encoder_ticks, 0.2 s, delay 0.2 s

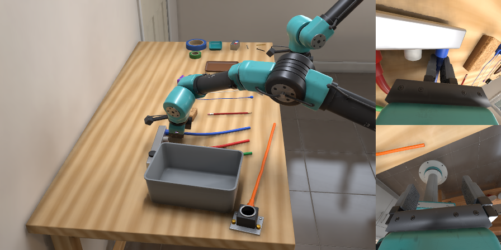R joints -29 33 111 -24 48 31, 544 -43 174, 0 0 -100, 28 -96 0, 94. L joints 2 63 54 0 45 22, 859 264 26, 31 -32 -90, 39 -82 42, 12. Camera 136 1244 846, 48 -69 -54, -84 -54 -4
1719,2428,3314,1775,2592,2400,94,2076,2767,2657,2050,2563,2293,12

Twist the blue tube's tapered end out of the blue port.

1718,2428,3314,1775,2592,2400,94,2049,2784,2647,1880,2619,2417,1
